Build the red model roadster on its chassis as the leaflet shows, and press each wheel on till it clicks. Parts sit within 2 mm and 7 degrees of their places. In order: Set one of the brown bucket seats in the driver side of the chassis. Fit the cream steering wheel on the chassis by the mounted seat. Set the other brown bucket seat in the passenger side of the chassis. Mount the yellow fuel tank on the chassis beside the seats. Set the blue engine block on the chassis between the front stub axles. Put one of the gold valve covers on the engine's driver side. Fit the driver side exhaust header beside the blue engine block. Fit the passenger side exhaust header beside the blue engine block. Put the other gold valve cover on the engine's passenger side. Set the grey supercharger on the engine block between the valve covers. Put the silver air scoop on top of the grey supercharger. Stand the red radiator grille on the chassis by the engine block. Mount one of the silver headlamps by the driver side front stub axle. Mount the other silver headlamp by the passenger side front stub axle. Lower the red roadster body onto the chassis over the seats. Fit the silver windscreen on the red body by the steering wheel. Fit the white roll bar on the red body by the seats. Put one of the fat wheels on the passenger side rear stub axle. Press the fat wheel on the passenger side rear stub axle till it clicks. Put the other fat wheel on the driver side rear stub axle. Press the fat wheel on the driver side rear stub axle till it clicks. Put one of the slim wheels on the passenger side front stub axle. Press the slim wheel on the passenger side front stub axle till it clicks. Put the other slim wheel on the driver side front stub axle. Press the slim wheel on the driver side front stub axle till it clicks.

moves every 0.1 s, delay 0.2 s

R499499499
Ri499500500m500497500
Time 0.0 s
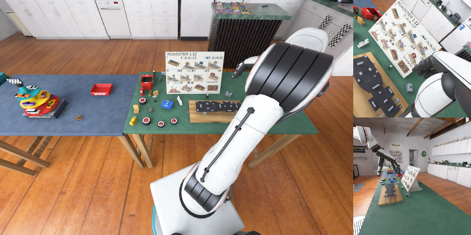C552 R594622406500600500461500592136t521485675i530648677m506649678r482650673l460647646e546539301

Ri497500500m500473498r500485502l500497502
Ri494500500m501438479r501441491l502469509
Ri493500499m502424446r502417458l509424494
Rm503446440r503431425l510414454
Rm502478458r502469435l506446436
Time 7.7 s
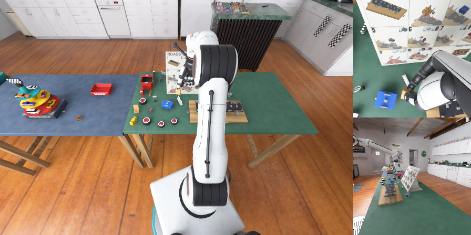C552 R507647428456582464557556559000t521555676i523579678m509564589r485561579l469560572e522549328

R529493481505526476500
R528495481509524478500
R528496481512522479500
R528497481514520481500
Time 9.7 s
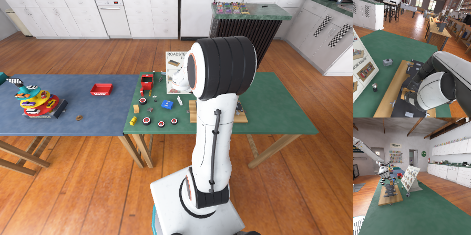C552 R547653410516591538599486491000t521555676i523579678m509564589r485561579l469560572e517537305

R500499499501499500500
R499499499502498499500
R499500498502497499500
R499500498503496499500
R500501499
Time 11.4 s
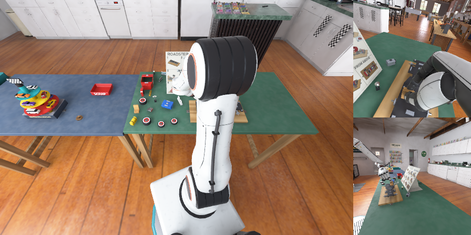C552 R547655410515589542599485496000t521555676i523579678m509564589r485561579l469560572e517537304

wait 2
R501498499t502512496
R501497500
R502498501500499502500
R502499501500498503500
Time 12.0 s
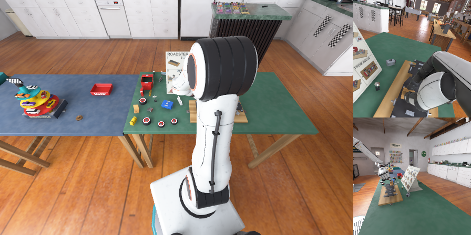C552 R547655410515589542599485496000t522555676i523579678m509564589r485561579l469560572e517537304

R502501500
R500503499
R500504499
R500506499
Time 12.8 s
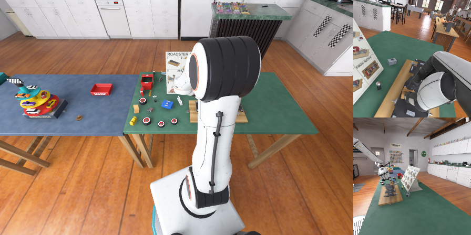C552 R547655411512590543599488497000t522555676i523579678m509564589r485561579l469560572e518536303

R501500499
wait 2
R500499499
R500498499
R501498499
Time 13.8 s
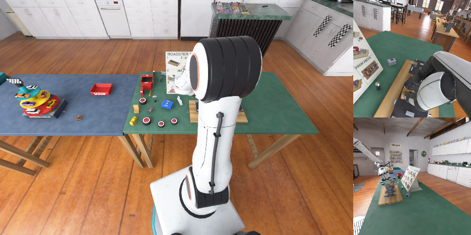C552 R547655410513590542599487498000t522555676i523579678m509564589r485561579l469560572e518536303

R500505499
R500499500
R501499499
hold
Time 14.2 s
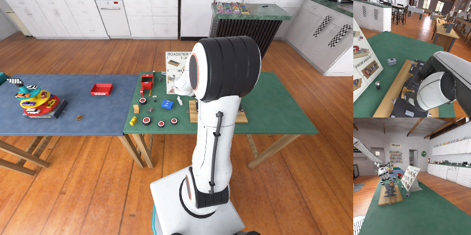C552 R547656411513590542599487498000t522555676i523579678m509564589r485561579l469560572e518536303

hold
hold
hold
hold
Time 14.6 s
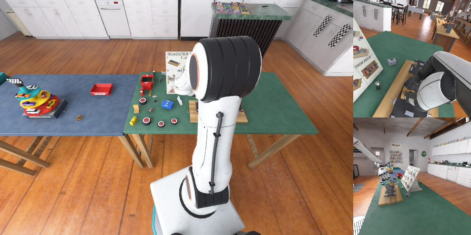C552 R547655410513590542599487498000t522555676i523579678m509564589r485561579l469560572e518536303

hold
R500498499
R499498500
R498498501499499499500
R498500501
R499503500
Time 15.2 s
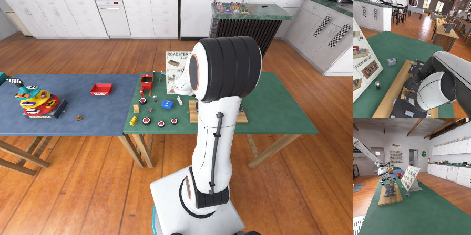C552 R547655410513590541599486499000t522555676i523579678m509564589r485561579l469560572e518536303

R500505499
R501506499
R500499499
R501499499
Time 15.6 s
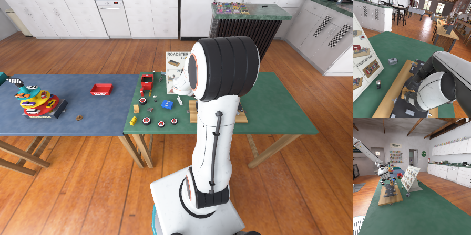C552 R547656411513590541599485499000t522555676i523579678m509564589r485561579l469560572e518536304

hold
hold
hold
hold
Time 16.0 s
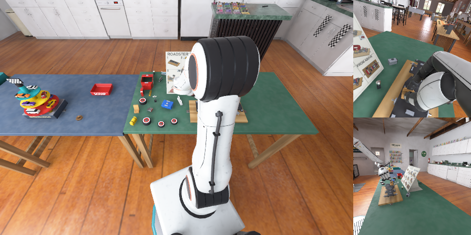C552 R547655411513590541599486499000t522555676i523579678m509564589r485561579l469560572e518536304

hold
R501499499
R501498499
R502498498501499499500
R503499497502498499500
R503501497
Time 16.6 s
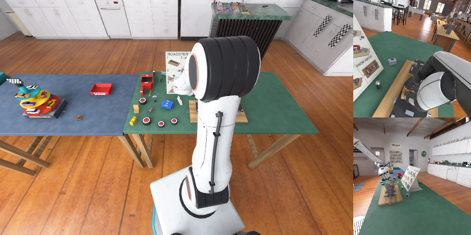C552 R547655410514590541599485500000t522555676i523579678m509564589r485561579l469560572e518536303

R502502499
R500504500
R500506499
R501499499
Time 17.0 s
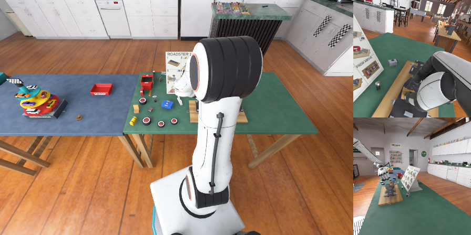C552 R548656410513589543599485501000t522555676i523579678m509564589r485561579l469560572e518536303

R501499499500500500500
hold
hold
hold
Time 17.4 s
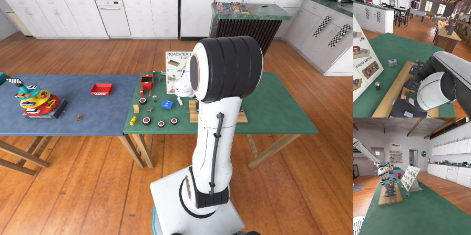C552 R548655410514589543599485501000t522555676i523579678m509564589r485561579l469560572e518536302

R500500500
hold
R500499499
R500498499
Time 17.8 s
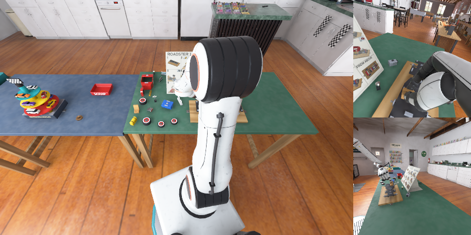C552 R548655410514589543599485501000t522555676i523579678m509564589r485561579l469560572e518536303

R499498501499500499500
R499498503
R499501503499500499500
R500503501
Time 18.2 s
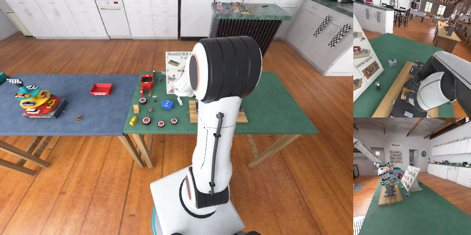C552 R547655411514590542599484501000t522555676i523579678m509564589r485561579l469560572e518536303

R500505499
R501506498
R500499500
R501499499
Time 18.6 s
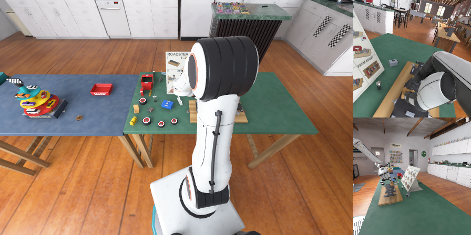C552 R547656411515590542599483501000t522555676i523579678m509564589r485561579l469560572e518537304

hold
R501500499
hold
hold
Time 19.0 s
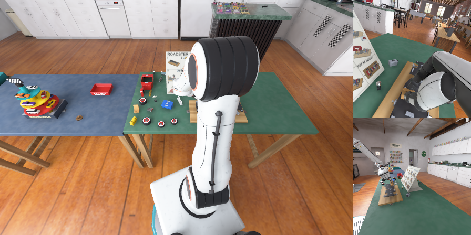C552 R547655411515590542599483501000t522555676i523579678m509564589r485561579l469560572e518536304

hold
R501499499
R501498499
R500498499
R500498499499502499500
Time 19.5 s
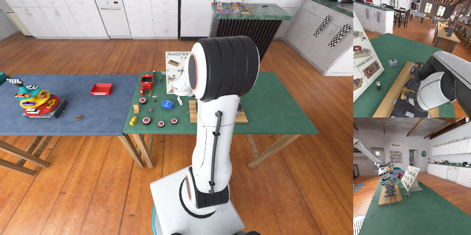C552 R548655411515590542599483501000t522555676i523579678m509564589r485561579l469560572e518536304

R500500499
R500503499
R500504499
R501506499
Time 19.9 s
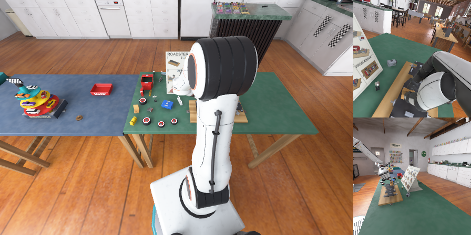C552 R547656411516590540598482499000t522555676i523579678m509564589r485561579l469560572e517537305

R500500500t500512496
R501499499
R501500500
hold
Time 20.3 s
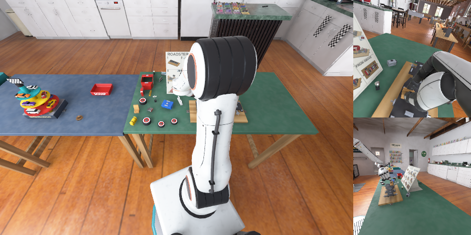C552 R547656411516590541598482499000t522555676i523579678m509564589r485561579l469560572e517537305

hold
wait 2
R501499499
R501498499
R500498499
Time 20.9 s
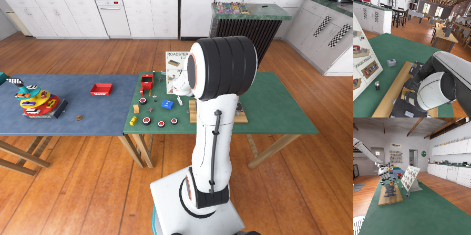C552 R547655410516590540598482499000t522555676i523579678m509564589r485561579l469560572e517537305

R499498497
R499500497501500499500
R499503498
R499505499500500500500
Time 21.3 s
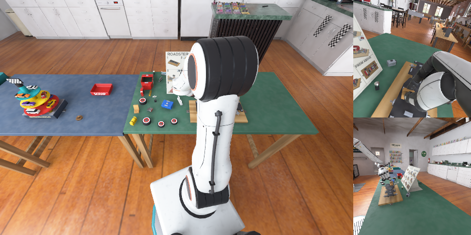C552 R547655410517590541598482499000t522555676i523579678m509564589r485561579l469560572e517536304

R500505499
R501507499
R501499499
hold
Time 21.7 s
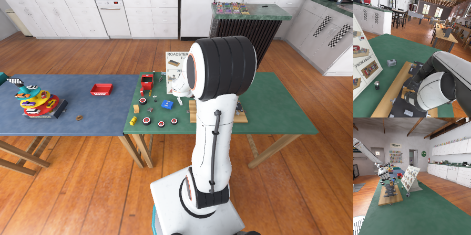C552 R547656410517589541598482499000t522555676i523579678m509564589r485561579l469560572e517537305

hold
R500500500
hold
hold
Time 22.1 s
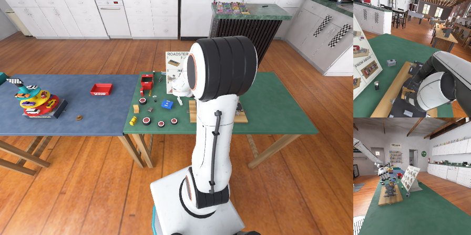C552 R547656410517590541598482499000t521555676i523579678m509564589r485561579l469560572e517537304

hold
R501498499
R500497500500502501500
R500498501500504502500
R499499501500505503500
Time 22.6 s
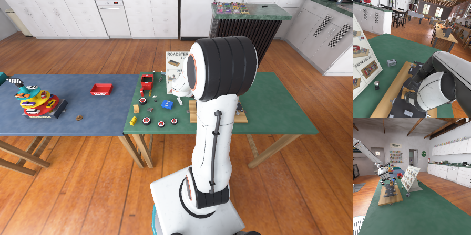C552 R547655410517590541598482498000t521555676i523579678m509564589r485561579l469560572e517537304

R499499501501506503500
R500499501501505502500
R500502500
R501504500
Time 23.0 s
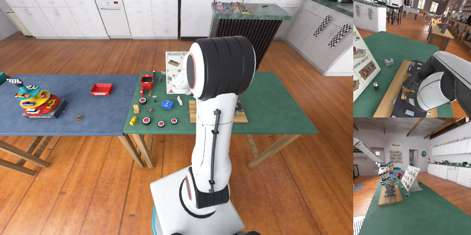C552 R547655410516590540599486490000t521555676i523579678m509564589r485561579l469560572e517537306

R500505499
R500504499
R500504499
R500504499
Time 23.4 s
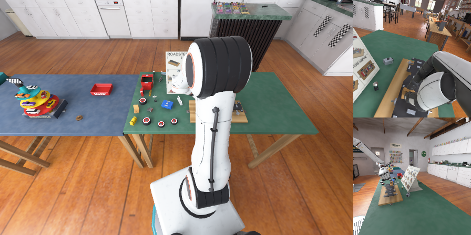C552 R547657410517590540599486490000t521555676i523579678m509564589r485561579l469560572e517538307

R500499499
hold
hold
hold
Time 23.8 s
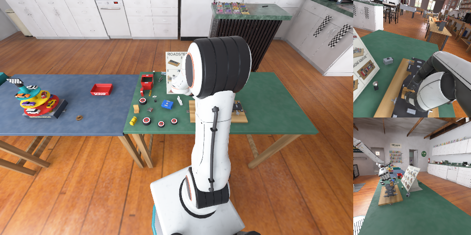C552 R547657410517590540599486490000t521555676i523579678m509564589r485561579l469560572e517538307

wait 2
Rt501509498i501490497
R500499500t501504499i501496499
Rt500499500i500501500
hold
Rt500499500i500502500
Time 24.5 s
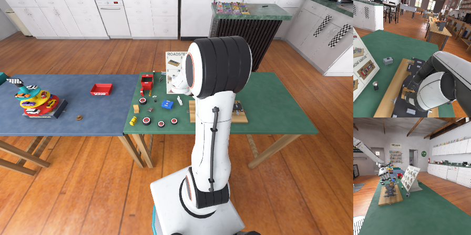C552 R547657411517590540599486490000t521554677i523580678m509564589r485561579l469560572e517538307

R501499499t500498500i500502500
Rt500495500i499505500m500500501r500500501l500500501
Rt500494500i499505500m500501505r500499502l500500504
Rm500498509r500497508l501497507
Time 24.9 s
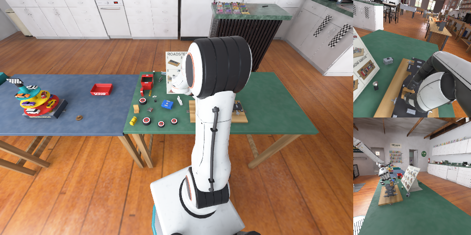C552 R547657410516590540599486490001t521551677i523583678m509564590r485561580l468560572e517538307

R500498499m500499506r500498505l502496508
R498490500t500499500m499498509r500498509
R495481501t500497500i499501500m499499507r500499507l501500502
R482483503499499501500t500492500i499507500m500498505l501500503
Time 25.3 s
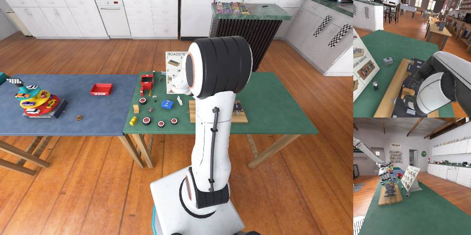C552 R546654411517590540599486490006t521547676i522587678m509562601r486558589l469556581e517537306

R468490507498498502500t500489500i499510500m500500503r500500503
R458496511497497502500
R452500512497496502500l500500501
R449502512497495502500
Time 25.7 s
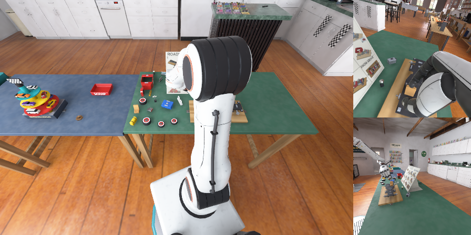C552 R531650414513592538599488494022t521536676i521596678m509561605r486557594l470556584e514537306

R449502512496494503500
R450502512496493504500
R451502512496493504500
R450503513496494503500
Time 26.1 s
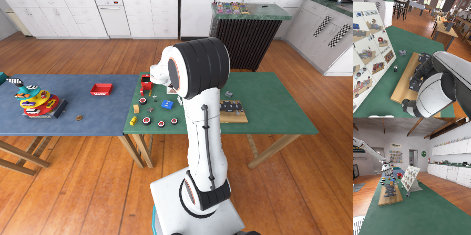C552 R511651418508594534600491501022t521536676i521597678m509562605r486557594l469556584e507541311

R450503513495494503500
R450504513495493504500
R450503513496493504500
R450504512497494503500
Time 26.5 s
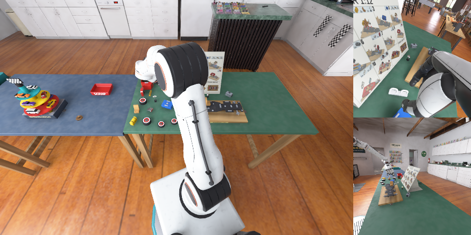C552 R486653425501596526599496512022t521536676i521597678m509562605r486557594l469556584e499546318

R451505512497495503500
R454507512497496502500
R460508510498496502500
R474510506
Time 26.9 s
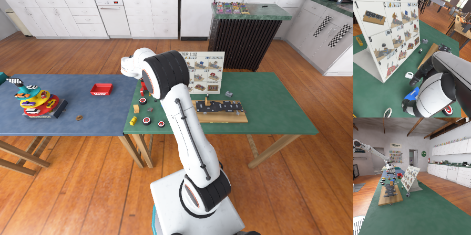C552 R465656429498598521598498518022t521536676i521597678m509562605r486557594l469556584e490555325

R488511503
R497508501500499501500
hold
hold
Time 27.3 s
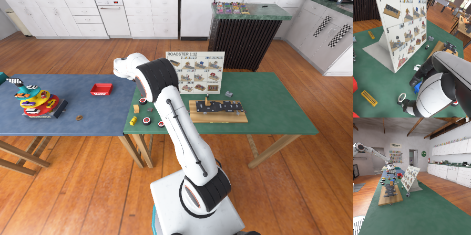C552 R459660431497598520598499520022t521536676i521597678m509562605r486557594l469556584e485560328

R502498500
hold
hold
hold
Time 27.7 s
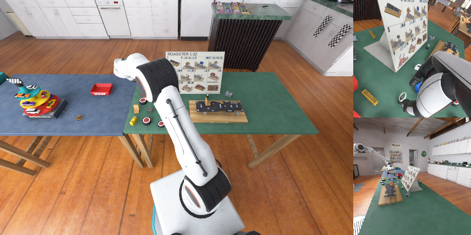C552 R459660431496598520598500520022t521536676i521597678m509562605r486557594l469556584e485560328

R502499500
hold
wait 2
R501507499501501501500
R501515499
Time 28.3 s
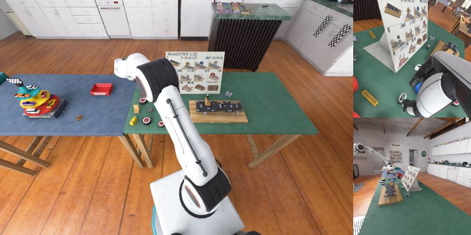C552 R459660431496598520598500520022t521536676i521597678m509562605r486557594l469556584e486560328

R501522499
R501526499
R501529498
R501527499
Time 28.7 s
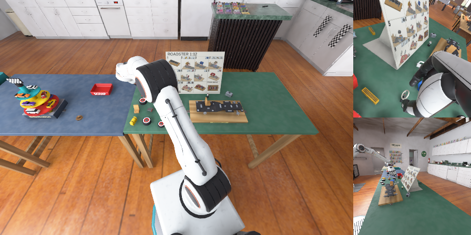C552 R459671431496598521598500519022t521536676i521597678m509562605r486557594l469556584e484563330

R501519499
R501510499
R501503499
hold
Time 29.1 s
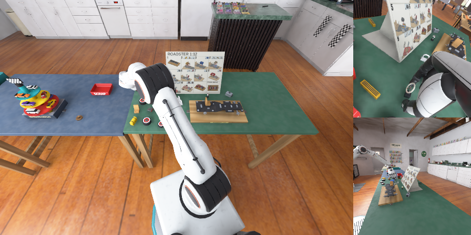C552 R459678431496598521598500519022t521536676i521597678m509562605r486557594l469556584e483566332

hold
Rt500506500i500495500
R500498500
Ri500494500
Rt500504500i500494500
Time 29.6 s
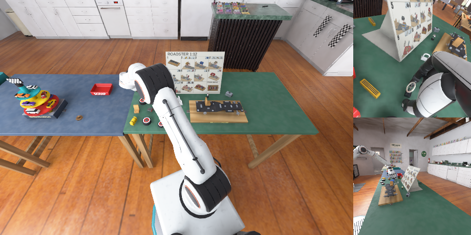C552 R459678431495598521598500519015t521541676i522593678m509561605r486557594l469556584e482566332

Rt500504500i500494500
R501499499i500494500
Rt500504500i500494500
Rt500504500i501494500
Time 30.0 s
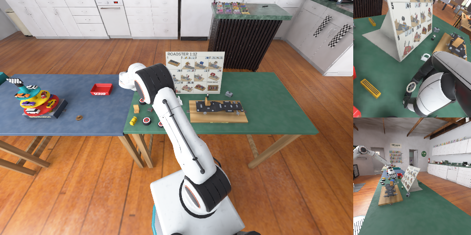C552 R459678431496598521598500519008t521545677i522586679m509561605r486557594l469556584e482566332

Rt500504500i501494500
Rt500504500i501494500
Rt500503499i500496498
Rt501508498i501492497m500500497r500500497l501500498
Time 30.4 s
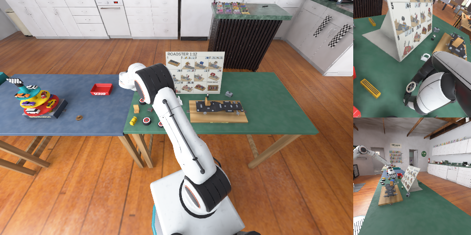C552 R459678431496598521598500520003t521547677i523581679m509561605r486557594l469556584e482566332

Rt501512496i502488495m500500495r500500496l501501496
Rt501513496r500500496
Rt501513496i502487496m500500495r500500496l501501496
Rm500500496r500500496l501501497
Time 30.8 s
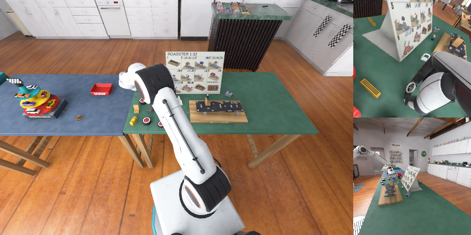C552 R459678431496598521598500520002t521548676i523580678m509562601r486557590l470557581e482566332

R501497500499500500500m500500496r500501496l501501497
R503486500498499500500m500500496r500501496l500501497
R506472500495497501500
R511458500490494503500m500500496r500501496l500501497
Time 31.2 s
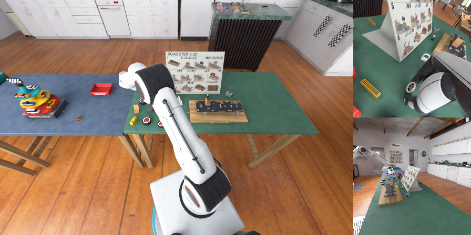C552 R459676431496598520598500520002t521548676i523580678m509562596r486558585l470558577e483565332

R517450501485492505500m500500496r500501496l500501497
R524448500482489508500
R528450500481487510500m500501497r499502498
R532453499482486512500
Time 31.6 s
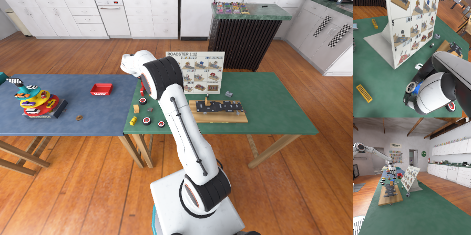C552 R466656430487599499594512531002t521548676i523580678m509562592r486559581l469559573e492558329

R535456498483484514500
R541459496486482516500
R545461495489480519500
R551464493494479520500
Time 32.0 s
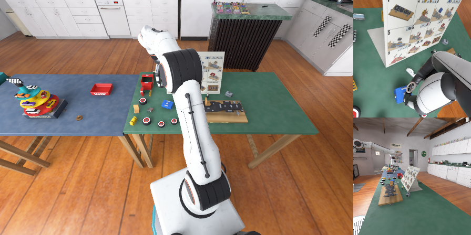C552 R482635427470590467577543548002t521548676i523580678m509563590r485560580l469559573e505553329

R556468492499479521500
R559475490505479520500
R562482488511479518500
R563490486516481514500
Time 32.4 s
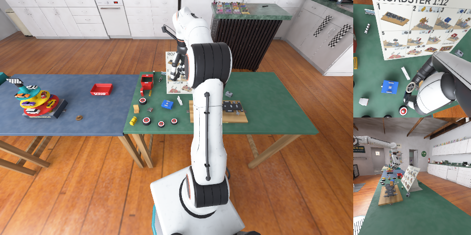C552 R502623423459580456546560565002t521548676i523580678m509563590r485560580l469559573e521546324

R563498486519483510500
R561508485521486505500
R558516485522489501500
R554525484522491496500
